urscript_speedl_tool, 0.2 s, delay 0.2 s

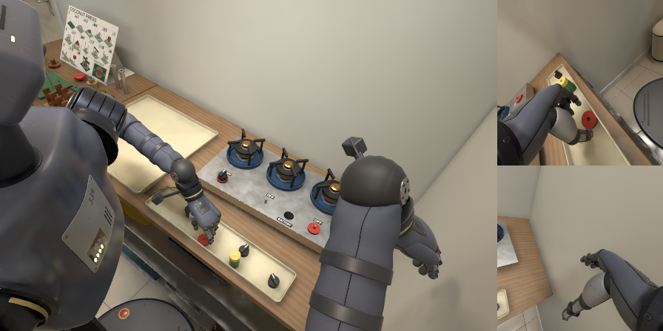R 270 439 243, 0 100 0, 100 0 6, 96, tips 15 -12 123, 21 106 124, 4 106 125, -13 107 122, -28 104 102. L -71 823 501, 1 100 0, -70 1 71, 35, tips 16 -12 125, 15 -81 125, 6 -43 74, -10 -40 66, -22 -39 59. Base. Camera 871, 6 71 70, 100 -9 0

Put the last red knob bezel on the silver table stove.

speedl(in_tool([0.000, 0.000, 0.000, 0.00, 0.00, 0.00]), a=5) # right
rq_move(0) # right
set_thumb([0.000, 0.000, 0.000]) # right
set_index([0.000, 0.000, 0.000]) # right
set_middle([0.000, 0.000, 0.000]) # right
set_ring([0.000, 0.000, 0.000]) # right
set_little([0.000, 0.000, 0.000]) # right
speedl(in_tool([0.001, 0.001, 0.002, 0.00, 0.00, 0.00]), a=5) # left
rq_move(161) # left
set_thumb([0.000, 0.000, 0.000]) # left
set_index([0.000, 0.000, 0.000]) # left
set_middle([0.000, 0.000, 0.000]) # left
set_ring([0.000, 0.000, 0.000]) # left
set_little([0.000, 0.000, 0.000]) # left
set_base([0.000, 0.000, 0.00])
